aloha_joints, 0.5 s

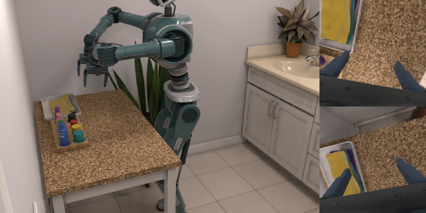R joints 104 46 -117 109 -98 73 -37, 464 -230 162, 16 -14 -98, -97 -20 -13, 99. L joints 88 14 -98 100 77 -75 11, 426 -40 160, 17 -13 -98, -97 -21 -14, 99. Torso joints 462. Base. Camera 390 1714 785, -16 -90 -40, -98 18 -1
[1.537, 0.238, -1.703, 1.751, 1.343, -1.300, 0.188, 0.90, 1.817, 0.799, -2.050, 1.906, -1.717, 1.279, -0.643, 0.90, 0.462, 0.000, 0.000, 0.000]

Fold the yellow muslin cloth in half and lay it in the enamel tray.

[1.541, 0.242, -1.678, 1.821, 1.459, -1.339, 0.234, 0.98, 1.844, 0.849, -2.043, 1.993, -1.616, 1.356, -0.652, 0.98, 0.463, 0.000, 0.000, 0.000]
